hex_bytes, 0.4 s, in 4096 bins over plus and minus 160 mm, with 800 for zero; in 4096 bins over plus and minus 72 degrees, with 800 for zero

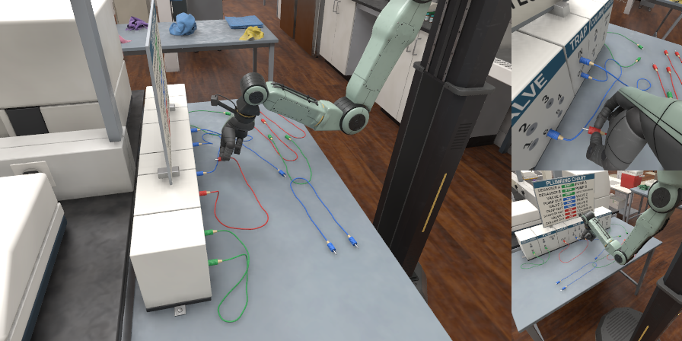R -99 620 911, -24 86 -45, -17 42 89, 0, tips 22 41 129, 26 66 130, 8 54 76, -13 52 68. Base. Camera 680, 0 58 81, 100 0 0

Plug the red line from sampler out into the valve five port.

8D38A39157E2837845FFF800800800800800800800800800800800800800800800
